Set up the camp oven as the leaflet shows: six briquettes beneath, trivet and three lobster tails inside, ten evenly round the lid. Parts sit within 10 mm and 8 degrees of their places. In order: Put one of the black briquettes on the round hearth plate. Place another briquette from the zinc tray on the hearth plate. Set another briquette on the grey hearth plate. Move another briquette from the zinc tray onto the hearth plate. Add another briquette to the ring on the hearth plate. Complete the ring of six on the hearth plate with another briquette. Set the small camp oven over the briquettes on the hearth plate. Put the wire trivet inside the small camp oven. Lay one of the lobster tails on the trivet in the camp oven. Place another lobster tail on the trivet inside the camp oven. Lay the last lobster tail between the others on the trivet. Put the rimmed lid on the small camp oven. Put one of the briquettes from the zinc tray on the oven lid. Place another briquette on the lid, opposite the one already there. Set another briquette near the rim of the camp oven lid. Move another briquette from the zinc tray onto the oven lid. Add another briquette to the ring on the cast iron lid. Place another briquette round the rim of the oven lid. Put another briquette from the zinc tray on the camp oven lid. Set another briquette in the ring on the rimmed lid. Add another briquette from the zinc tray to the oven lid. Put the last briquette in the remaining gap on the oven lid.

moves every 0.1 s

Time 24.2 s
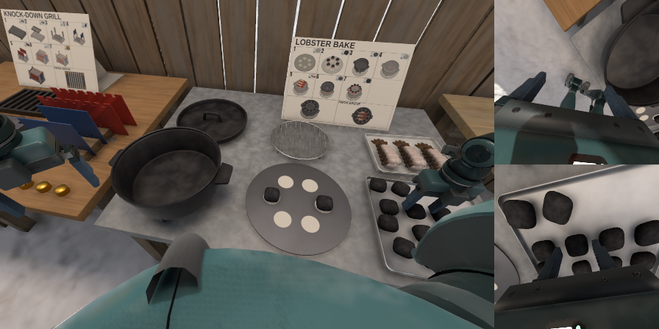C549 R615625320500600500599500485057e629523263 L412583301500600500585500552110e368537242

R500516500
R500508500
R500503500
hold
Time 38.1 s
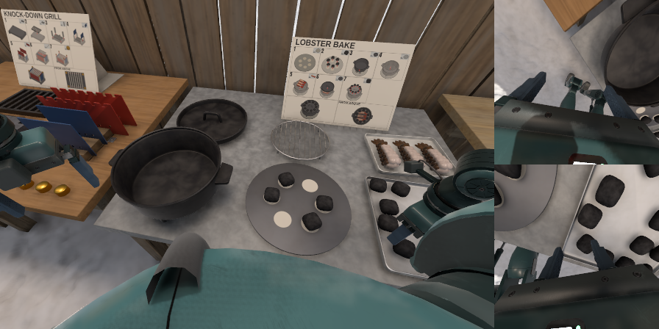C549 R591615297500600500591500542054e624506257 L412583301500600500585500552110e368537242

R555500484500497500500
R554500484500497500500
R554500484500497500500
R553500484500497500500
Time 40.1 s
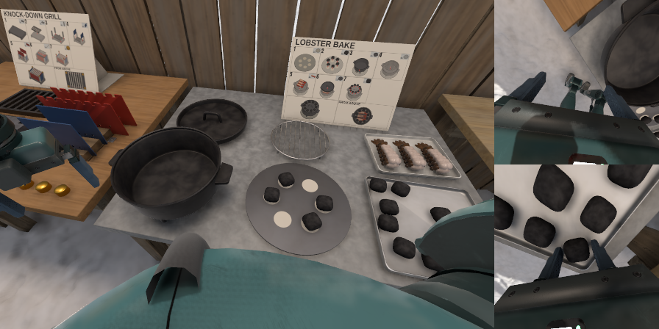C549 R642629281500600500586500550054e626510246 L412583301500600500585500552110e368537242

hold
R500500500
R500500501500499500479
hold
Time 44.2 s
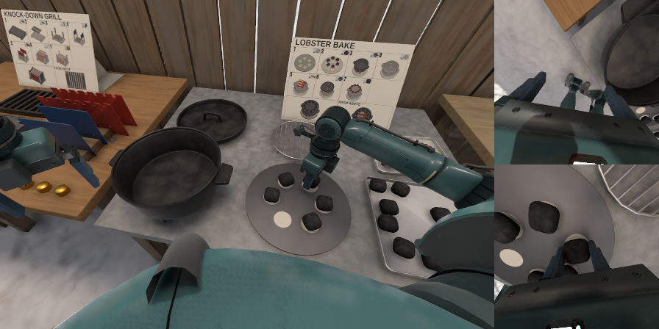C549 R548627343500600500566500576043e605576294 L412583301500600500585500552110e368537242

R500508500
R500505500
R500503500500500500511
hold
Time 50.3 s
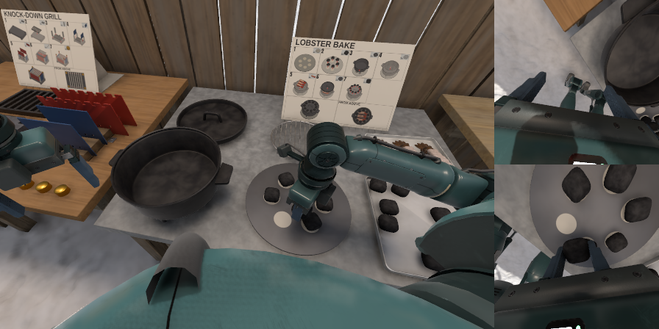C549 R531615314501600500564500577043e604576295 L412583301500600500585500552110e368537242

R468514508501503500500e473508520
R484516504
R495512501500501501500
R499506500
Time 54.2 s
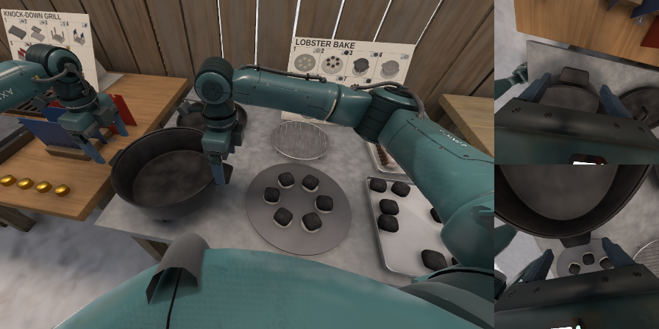C549 R487597334500600500519500598092e560554325 L410597348500600500519500598093e388542276

L500500500
hold
R500501499500500500490 L500501500500500500489
R498507499 L499508498
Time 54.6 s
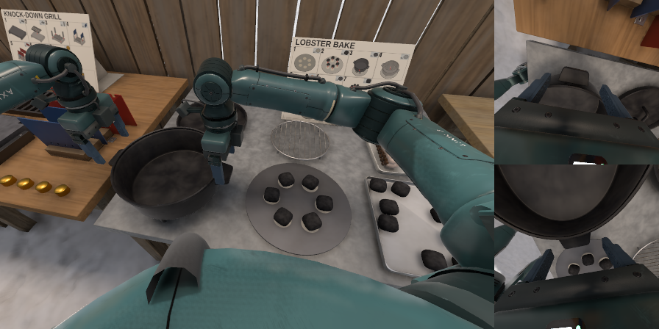C549 R486597334501600500519500598092e560554325 L410597348500600500519500598092e388542276

R496515500 L497516497
R497523500 L498523498
R499526500 L499526499
R500524500 L500524500
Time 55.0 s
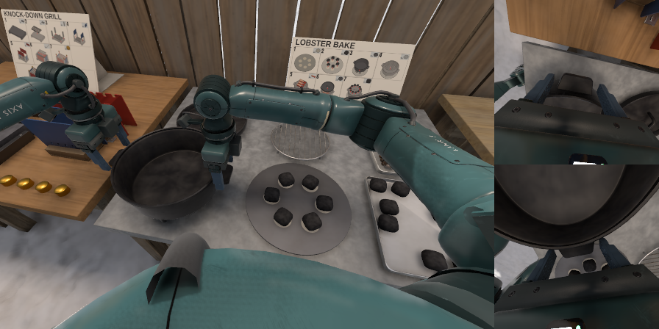C549 R485604334501600500519500598082e559558324 L409604347500600500519500598082e388546276

R500518500 L500518500
R500510499 L500509500
L500503500
hold
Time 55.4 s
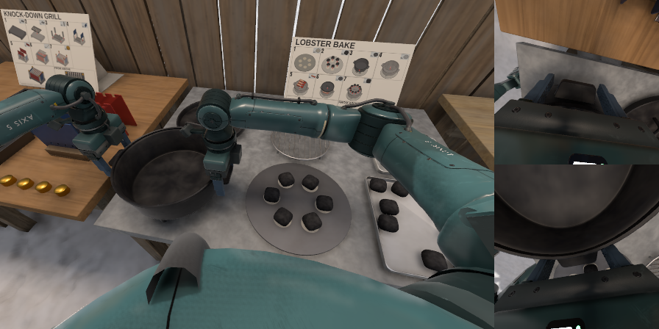C549 R485611334501600500519500598082e559561323 L409610347500600500519500598082e388548276

R500499501500500500460 L500500500500500500460
R500499501500500500460 L501500500500500500460
R500500500500500500460 L501500500500500500460
hold
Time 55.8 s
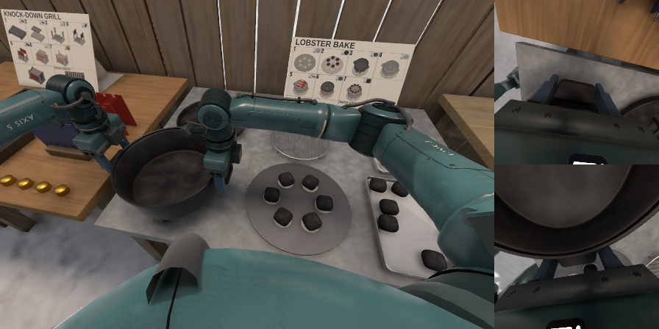C549 R485611334501600500519500598069e559561323 L409610347500600500519500598067e388548276

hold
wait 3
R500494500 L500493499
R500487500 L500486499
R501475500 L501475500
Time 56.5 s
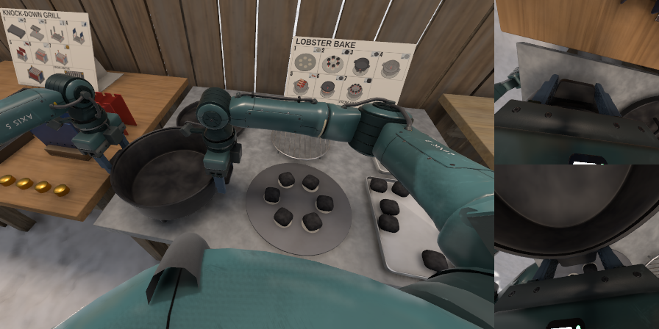C549 R486610334502600500519500598068e559560323 L410610346500600499519501598067e388548275

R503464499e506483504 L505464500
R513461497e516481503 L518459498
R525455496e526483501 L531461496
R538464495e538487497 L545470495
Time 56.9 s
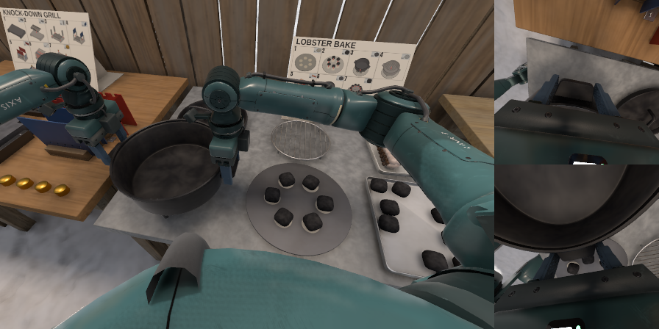C549 R492598333502600500519500598068e565555324 L415599346499600499518501598066e389543276

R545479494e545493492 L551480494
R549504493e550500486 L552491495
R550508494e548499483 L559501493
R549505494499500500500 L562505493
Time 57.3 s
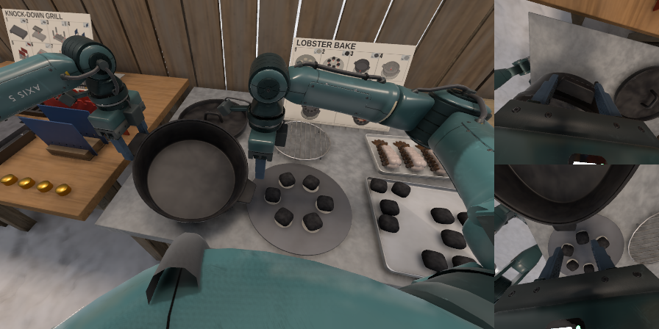C549 R511594331500600501519499598049e585553319 L434593344500600501520499598072e393541281

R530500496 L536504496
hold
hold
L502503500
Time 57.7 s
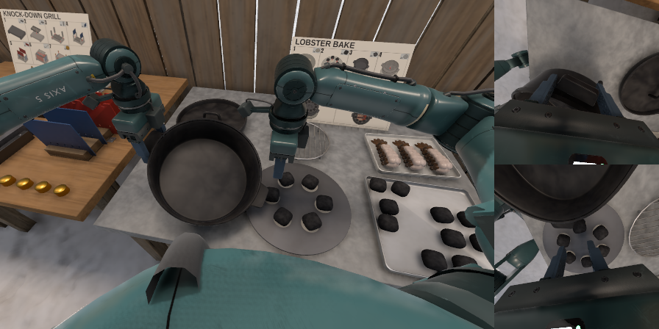C549 R518594330500600500519500598040e591552316 L442593343499600500520500598071e397541284

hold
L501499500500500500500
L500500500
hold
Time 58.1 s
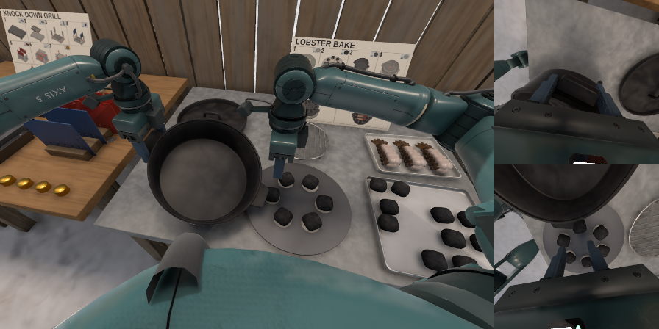C549 R518594330500600500519500598040e591552316 L441594343498600500520500598071e397541284

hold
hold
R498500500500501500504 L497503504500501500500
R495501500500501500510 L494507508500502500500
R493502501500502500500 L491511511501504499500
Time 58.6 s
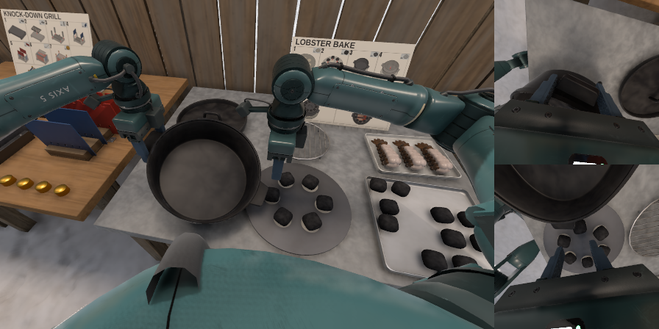C549 R517594330500600500520500598050e590552316 L440595344498600498520502598071e398542284

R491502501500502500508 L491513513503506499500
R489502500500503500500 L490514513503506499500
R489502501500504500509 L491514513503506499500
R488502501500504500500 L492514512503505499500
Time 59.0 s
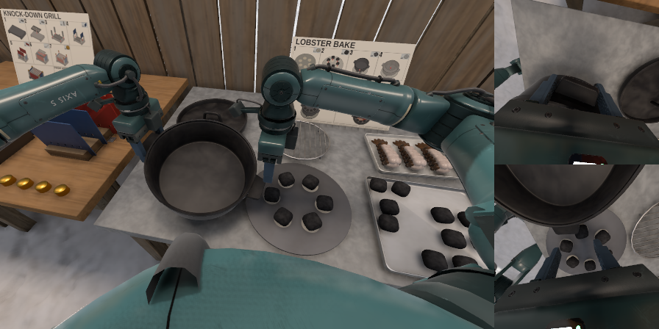C549 R513595330500600500524500597067e586553318 L435601349499600498526502597071e399544285

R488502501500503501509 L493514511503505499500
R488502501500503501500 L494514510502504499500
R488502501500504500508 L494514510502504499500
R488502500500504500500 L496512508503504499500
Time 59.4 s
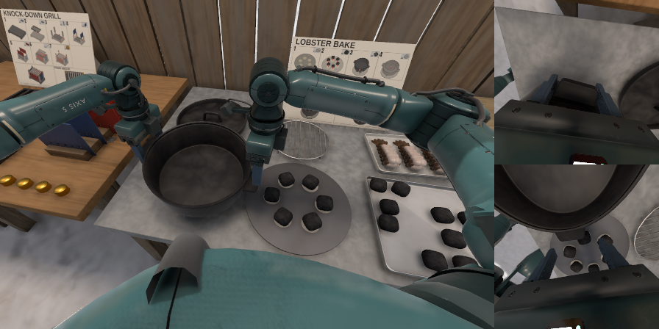C549 R508596331500600500528500596080e581554320 L432607353499600497530503595070e402547287

R490501500501503500505 L498508506503503499500
R491501500501502500500 L500505504
R492501501500502500503 L500504504503502498500
R493501501500502500500 L501502502
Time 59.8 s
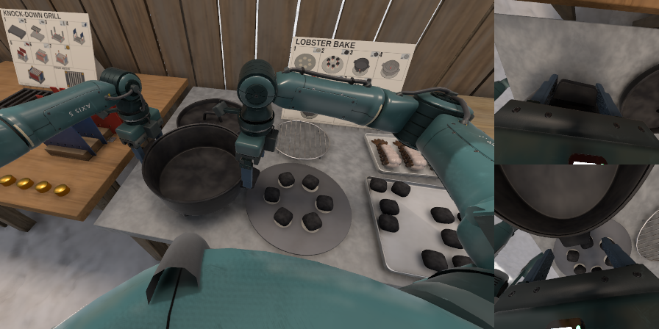C549 R504597331500600500533500594092e577555321 L430612355499600498533502594069e403549287

R496501500500502500500 L502500501502501499519
R498500499
hold
hold
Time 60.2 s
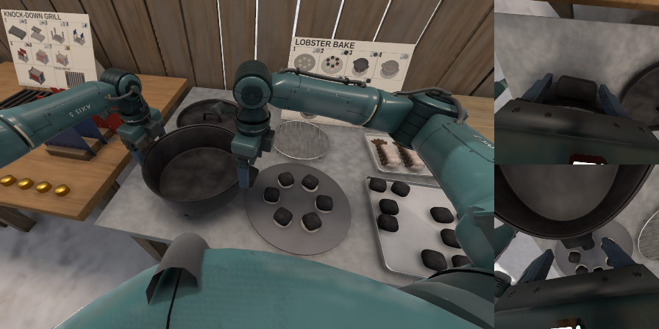C549 R502597331500600500535500594092e576555322 L431611356500600499534501594088e403549287

L499500500
L500492500
L500483500500500500503
L498474500
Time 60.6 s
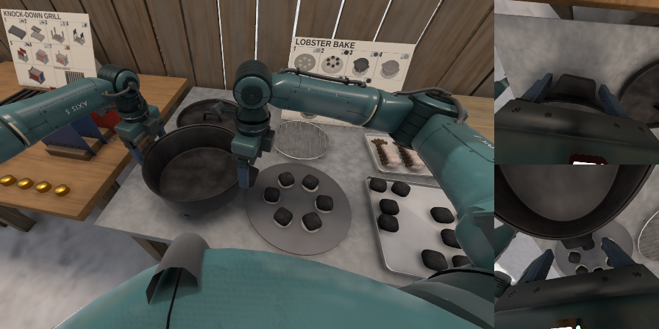C549 R502597331500600500534500594092e576555322 L431608356500600500534500594088e402548287

L497470501500500500504
L497473501
L498481501
L499490501
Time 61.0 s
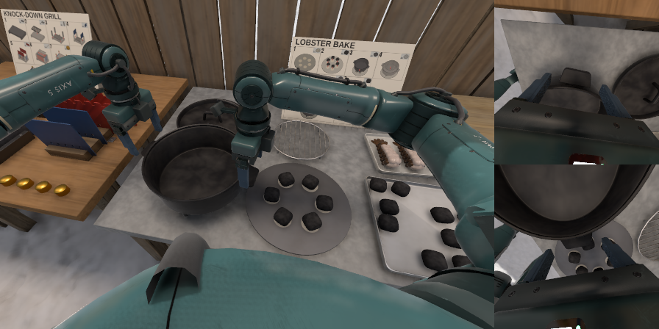C549 R502597331500600500534500594092e576555322 L429597356500600500534500594092e401542287

hold
L500500500
hold
R500501500500500500490 L500502500500500500490
R501508500 L499508499
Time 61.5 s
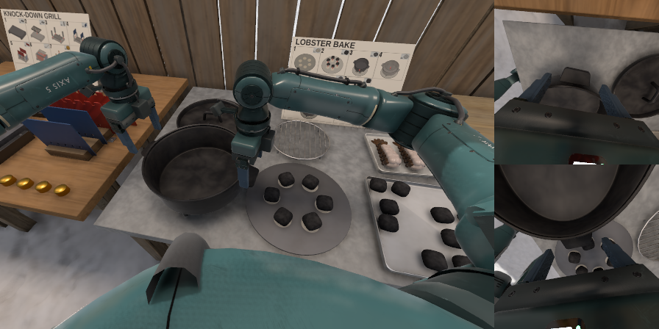C549 R502597331500600500535500594091e576555322 L429597356500600500534500594087e402542287

R503516500500499500500 L498516499
R502522500 L499523500
R501525500 L500527500501500500500
R500524499 L500524500
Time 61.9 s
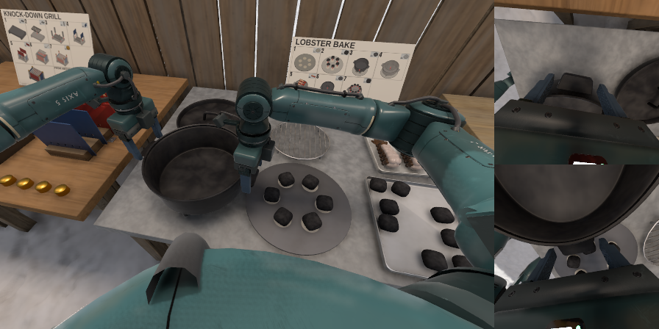C549 R503606331500600500534500594082e577559320 L429605356500600500534500594082e402546287

R499518500 L500518500
R496509501 L504509499
R492503503500500501496 L508503497500500500496
R490500503 L510500496
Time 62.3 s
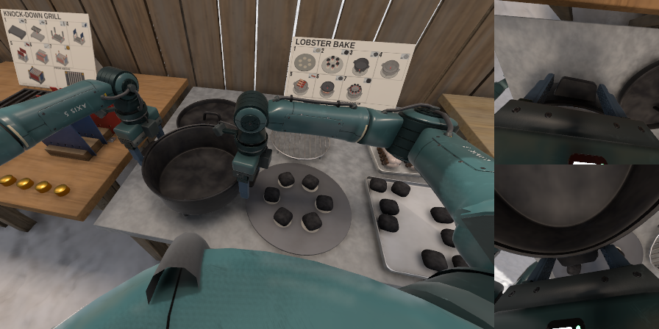C549 R501611332500600500534500594081e576561320 L430610356500600501534499594080e402549286

R491499503 L509500496
R495499502 L506500498
R498500501 L505500498
R498500501500499500463 L505500498499501500462
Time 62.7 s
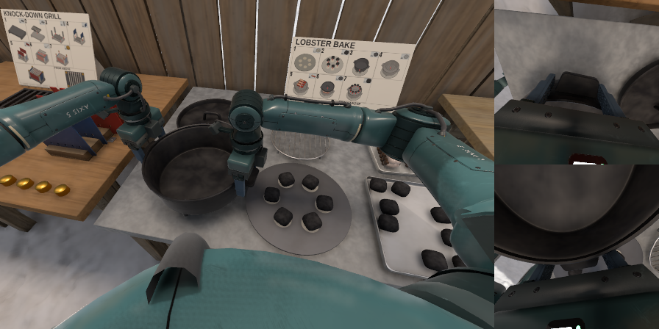C549 R499610332500600500534500594077e574561321 L432610355500600501533499594079e402549287

R498500501500499500500
hold
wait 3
R498496500 L505497498
R498492500 L505493498
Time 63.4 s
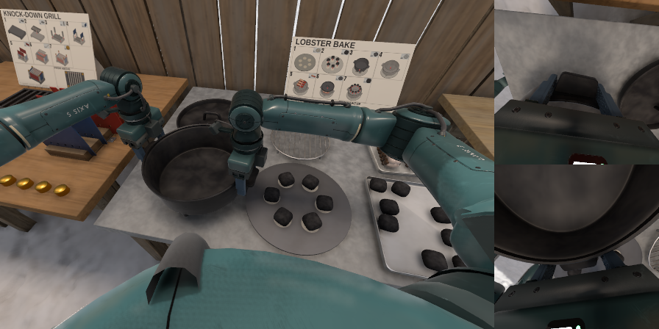C549 R500610333500600500534500594072e574561320 L432610355500600500533500594072e402548286

R498487500 L505487498
R497481500 L505482498
R497474501 L505475499
R497472502 L505471500
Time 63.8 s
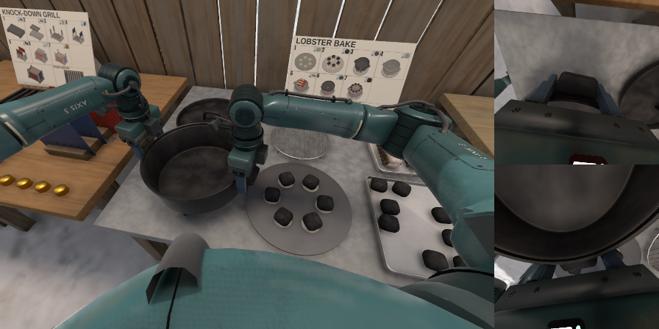C549 R500607332501600499533501594072e574560320 L432608354500600498533502595072e402547286

R497474502 L505472500
R497479501 L505477500
R497483501 L505482500
hold
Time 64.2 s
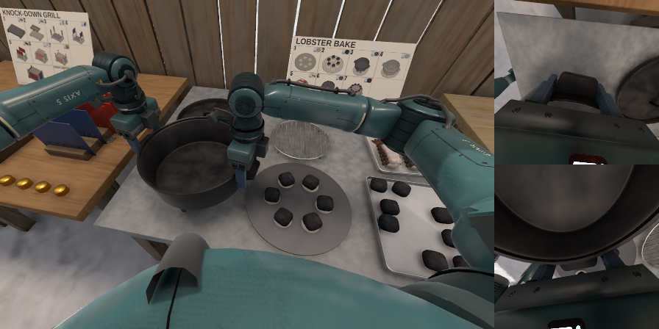C549 R500603332501600499533501594072e573558321 L432603354499600499533501595072e402545286

hold
hold
R497482501e499490503 L505480499
R500474501e499484504 L508472499
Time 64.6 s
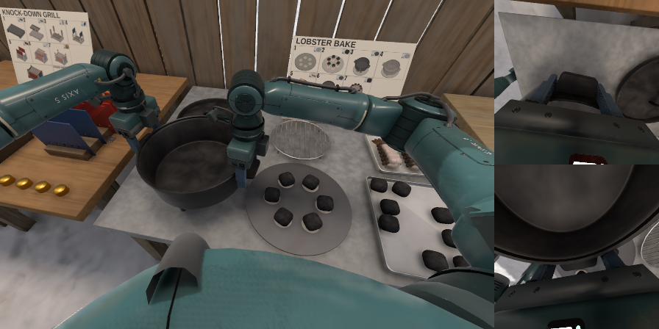C549 R500602332501600499533501594072e573557321 L432602354500600498532502595072e402544286

R509469500502500501500e509485501 L516467496502501499500
R520470498502499501500 L527469492502500499500
R531475497501498501500 L538474489502499499500
R538480496501498501500 L544479488501499499500
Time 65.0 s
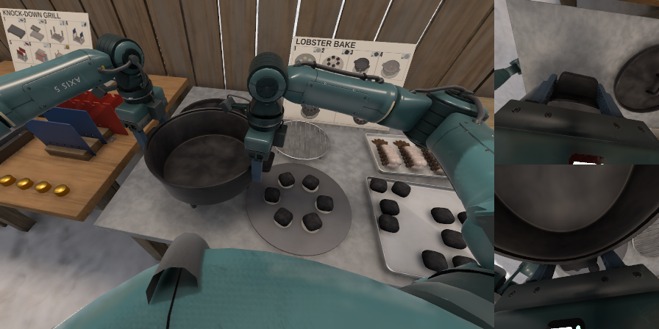C549 R511594331501600499530500595072e581553320 L442594351500600499530501596072e403541287

R542485495501498501500 L549484486501499499500
R542488494501498501500 L549486485502499499500
R542490494501498501500 L549488485502499499500
R542490494500498500500 L549489485501499499500
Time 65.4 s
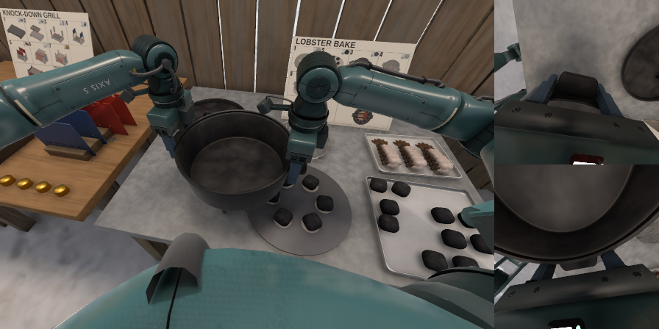C549 R530593328500600500526500597072e599551310 L460593346499600499525501597072e409541290

R542490495500498500500 L549488485501499499500
R542490495500498501500 L549488485501499499500
R542491495501498501500 L550488485502499499500
R542491494501498500500 L550489485502499499500
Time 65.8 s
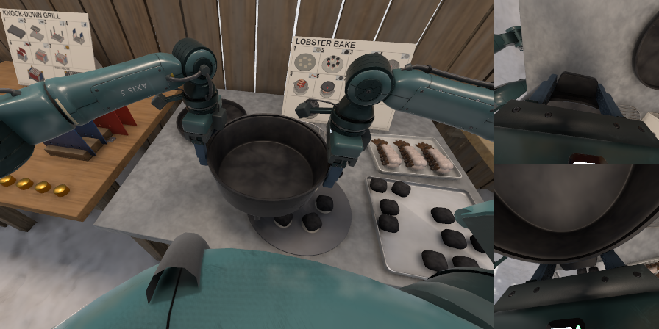C549 R549593326500600500522500598072e614547296 L478593340499600499521501598072e418541294

R541491494501498500500 L550490484502499498500
R539491494500498500500 L548490485501499498500
R534493494 L543491487
R527495494 L537494490
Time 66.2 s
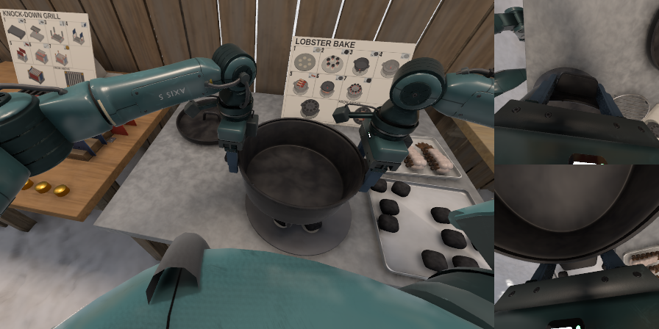C549 R564593323500600499519501598072e625541280 L493594336499600499518502598072e430541297

R518498496 L528497493
R510499498 L520498495
R502497500 L512495497
hold
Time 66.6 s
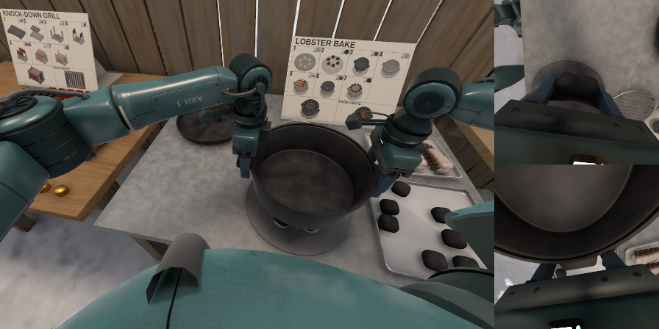C549 R571596322501600499519500598072e627538273 L500597335499600499518502598072e435543298

hold
R496497500 L506495497
R496505500 L507502497
R497512499 L507509496
R497513499 L507511497
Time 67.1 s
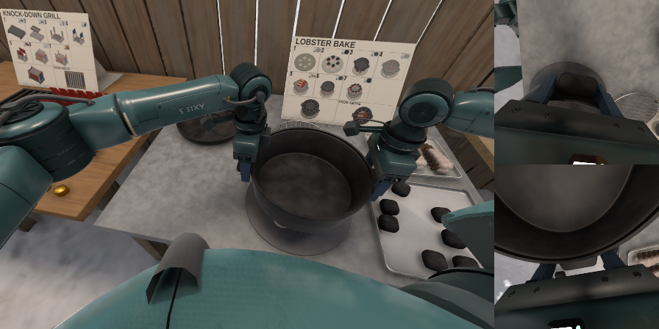C549 R571601322500600500519500598072e627539273 L500602334499600499518501598072e435545298

R497511500 L507509497
R496507501 L506505498
R496503501 L506501498
R496500501 L506498498
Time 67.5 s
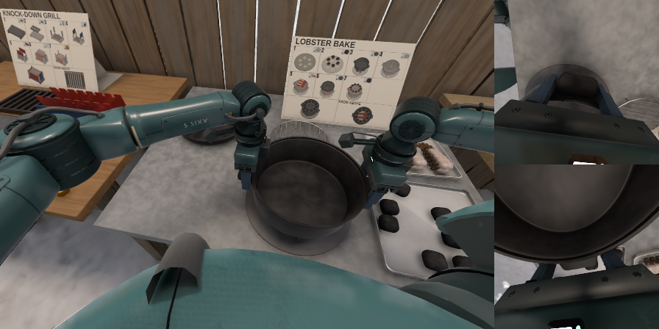C549 R571608322500600500519500598072e627540274 L500609334499600499518501598072e435549297

R496500501 L506499498
R495502501 L506502498
R495503501 L506503498
R496503501499500501510 L505503498501501499510
